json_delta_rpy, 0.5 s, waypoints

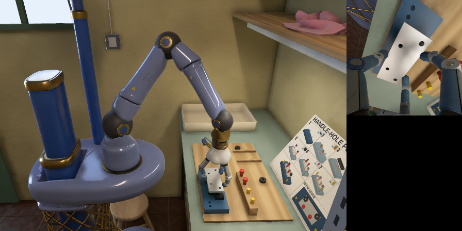R 430 -62 85, -1 1 -100, 100 -3 -1, 69, tips 0 -44 147, 34 24 146, -35 24 146. Base. Camera 229 -823 744, 4 89 -45, 100 -5 -1

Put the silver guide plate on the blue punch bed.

{"arm": {"position": {"x": 0.2, "y": 0.2, "z": -9.1}, "rotation": {"roll": 0.3, "pitch": -0.2, "yaw": 0.4}, "grip": 0.38, "thumb": {"thumb_x": 0.0, "thumb_y": 12.8, "thumb_z": -3.1}, "index": {"index_x": -5.1, "index_y": -6.7, "index_z": -1.0}, "middle": {"middle_x": 5.1, "middle_y": -6.6, "middle_z": -1.0}}, "base": {"forward": 0.1, "left": 0.0, "turn_left": 0.0}}
